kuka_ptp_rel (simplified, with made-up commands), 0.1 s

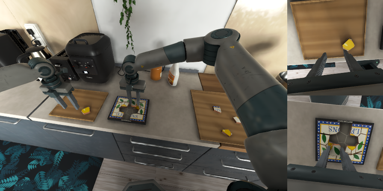R joints 98 13 -109 96 -84 72 98, 582 4 59, -1 -1 -100, 31 95 -1, 37. L joints 87 59 -92 106 87 -86 36, 578 370 71, 0 0 -100, -18 -98 0, 63. Torso joints 758. Base. Head -6 46. Camera 137 -5 584, 69 -7 -72, -10 -99 0

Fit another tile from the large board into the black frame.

R: PTP_REL {A1 -0.26, A2 -0.45, A3 0.11, A4 -0.74, A5 0.17, A6 0.06, A7 0.32}
R: GRIP(0.0)
